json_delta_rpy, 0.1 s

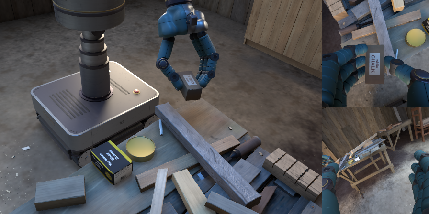R 611 -8 241, 26 96 -7, 87 -27 -41, 202, tips 0 -119 232, 37 116 235, 0 116 235, -37 116 235. L 140 809 179, 17 50 -85, 88 -46 -9, 45, tips 0 37 231, 37 -32 234, 0 -37 234, -37 -35 234. Camera 777 1306 699, -56 -54 -62, -73 68 8

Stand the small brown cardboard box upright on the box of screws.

{"right": {"position": {"x": 0.0, "y": -0.2, "z": 0.0}}, "left": {"position": {"x": 22.8, "y": -2.0, "z": 2.3}, "rotation": {"roll": 0.0, "pitch": 0.2, "yaw": 1.9}, "grip": 0.15}}
